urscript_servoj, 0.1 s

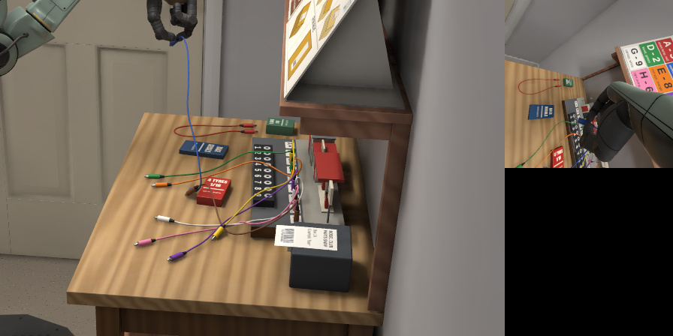R joints -22 -6 141 -14 -93 -22, 467 95 292, 20 -36 -91, 87 49 -1, 0, tips 22 42 129, 25 65 131, 8 54 76, -14 51 68. Torso joints 794. Camera 402 -1720 866, 12 89 -44, 99 -11 5
servoj([-0.3916, -0.1100, 2.4522, -0.2509, -1.6292, -0.3779])
rq_move(255)
set_thumb([0.022, 0.042, 0.129])
set_index([0.025, 0.065, 0.131])
set_middle([0.008, 0.054, 0.076])
set_ring([-0.014, 0.051, 0.068])
set_torso([0.794])

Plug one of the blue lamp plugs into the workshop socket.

servoj([-0.5540, -0.0792, 2.3946, -0.3724, -1.6216, -0.2911])
set_thumb([0.022, 0.049, 0.126])
set_index([0.026, 0.057, 0.126])
